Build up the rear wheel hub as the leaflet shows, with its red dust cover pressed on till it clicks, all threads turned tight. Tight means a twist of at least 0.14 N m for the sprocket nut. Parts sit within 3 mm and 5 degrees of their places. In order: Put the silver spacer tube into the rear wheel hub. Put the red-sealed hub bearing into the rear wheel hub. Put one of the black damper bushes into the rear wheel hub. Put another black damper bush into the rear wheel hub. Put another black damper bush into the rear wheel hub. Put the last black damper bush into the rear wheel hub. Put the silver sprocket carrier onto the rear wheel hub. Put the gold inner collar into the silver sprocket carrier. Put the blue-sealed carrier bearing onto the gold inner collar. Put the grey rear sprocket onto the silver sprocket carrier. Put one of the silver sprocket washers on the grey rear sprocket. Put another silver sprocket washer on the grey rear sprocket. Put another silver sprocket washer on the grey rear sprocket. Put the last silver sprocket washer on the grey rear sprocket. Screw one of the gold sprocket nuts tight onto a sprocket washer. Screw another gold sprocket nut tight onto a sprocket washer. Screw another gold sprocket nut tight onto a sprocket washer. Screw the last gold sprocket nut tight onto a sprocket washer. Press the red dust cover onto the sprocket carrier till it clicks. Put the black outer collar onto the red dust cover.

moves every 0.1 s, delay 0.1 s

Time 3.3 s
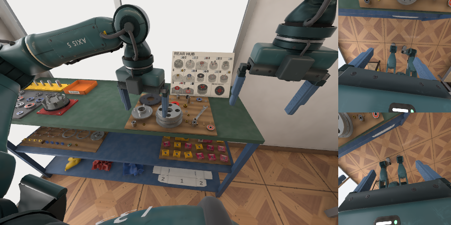C539 R551547309500600500596500471110e606504259 L479563325499600500596501471110e407526317 E517540

hold
B501501503
B505502512
B511505524
B517508536
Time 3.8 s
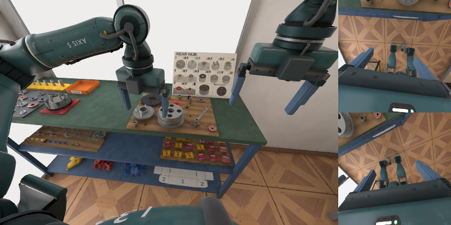C539 R551547309500600500596500471110e605504260 L479563325499600500596501471110e407526318 E517540

B521511547
B525513557
B528515566
B531516571
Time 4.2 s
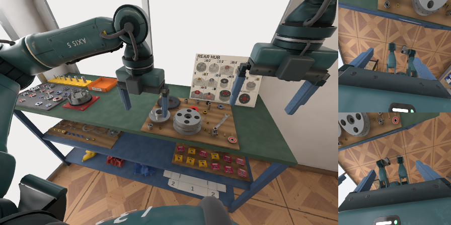C539 R551547309500600500596500471110e605504259 L479563325499600500596501471110e407526317 E517540

B533517576
B534518579
B535519581
B534518578
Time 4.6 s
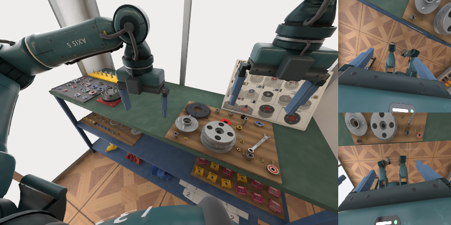C539 R551547309500600500596500471110e605503259 L479563325499600500596501471110e407526317 E517540

B533517575
B531516570
B528515565
B524513556
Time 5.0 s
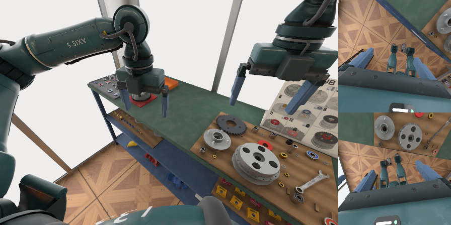C540 R551547309500600500596500471110e605503259 L479563325499600500596501471110e407526317 E517540

B520510545
B515507534
B510504523
B504502511
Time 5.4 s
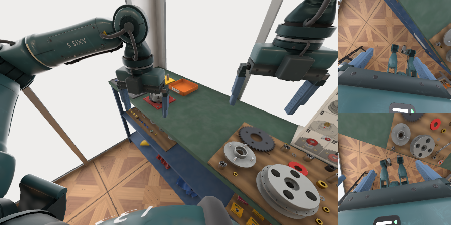C540 R551547309500600500596500471110e606503259 L479563325500600500596500471110e407526317 E517540

hold
hold
hold
hold
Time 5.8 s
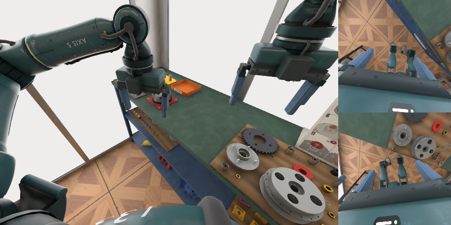C539 R551547309500600500596500471110e605504259 L479563325499600500596501471110e407526317 E517540

hold
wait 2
E487502
E461505
E426509
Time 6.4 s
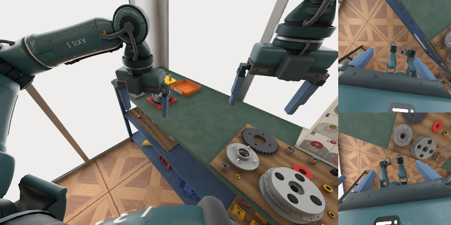C540 R549547311500600500596500473110e605503262 L477563324499600500596501473110e405526315 E515540

E394514
E371517
E361518
E367517
